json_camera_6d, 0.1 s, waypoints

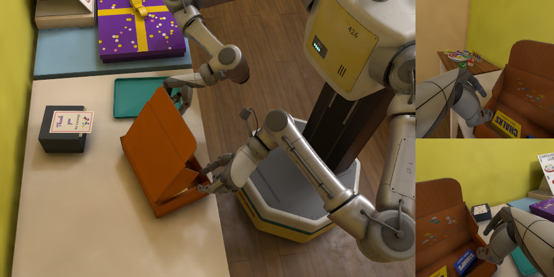R -116 -67 1122, -38 90 20, -91 -41 9, 19, tips 15 27 134, 16 77 133, 7 48 73, -11 45 65. L -12 104 1017, -77 28 58, 20 -76 62, 19, tips 15 -26 134, 17 -76 134, 7 -47 74, -11 -45 66. Base. Camera 1016, 5 -55 -84
{"right": {"position": [-0.116, -0.067, 1.122], "rotation": [-0.159, 0.149, -0.976, -0.910, -0.406, 0.086], "gripper": 0.019, "thumb": [0.015, 0.027, 0.134], "index": [0.016, 0.077, 0.133], "middle": [0.007, 0.048, 0.073], "ring": [-0.011, 0.045, 0.065]}, "left": {"position": [-0.012, 0.104, 1.017], "rotation": [-0.611, -0.594, -0.523, 0.201, -0.755, 0.624], "gripper": 0.019, "thumb": [0.015, -0.026, 0.134], "index": [0.017, -0.076, 0.134], "middle": [0.007, -0.047, 0.074], "ring": [-0.011, -0.045, 0.066]}, "base": [0.000, 0.000, 0.000]}

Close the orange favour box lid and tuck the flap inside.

{"right": {"position": [-0.102, -0.078, 1.125], "rotation": [-0.162, 0.154, -0.975, -0.911, -0.404, 0.088], "gripper": 0.017, "thumb": [0.015, 0.028, 0.134], "index": [0.016, 0.074, 0.135], "middle": [0.007, 0.047, 0.079], "ring": [-0.011, 0.044, 0.070]}, "left": {"position": [0.006, 0.098, 1.017], "rotation": [-0.619, -0.589, -0.520, 0.202, -0.759, 0.619], "gripper": 0.018, "thumb": [0.014, -0.027, 0.134], "index": [0.016, -0.074, 0.135], "middle": [0.007, -0.047, 0.080], "ring": [-0.011, -0.044, 0.071]}, "base": [0.000, 0.000, 0.000]}
